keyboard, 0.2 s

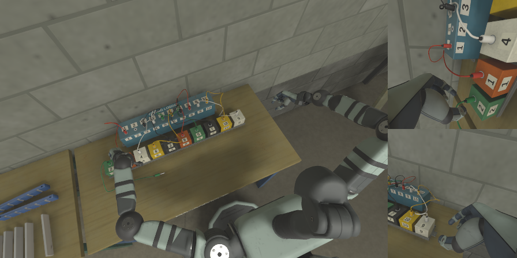R 343 849 560, -56 82 -15, -25 1 97, 16, tips 13 20 104, 12 59 105, 6 37 63, -8 34 55. L -461 960 335, -54 82 -21, 36 0 -93, 16, tips 13 -19 104, 13 -59 105, 5 -36 63, -8 -34 55. Base. Camera 1915, -6 89 46, 100 6 0

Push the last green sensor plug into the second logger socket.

L> d20 r2 s7 i2 l8 x1
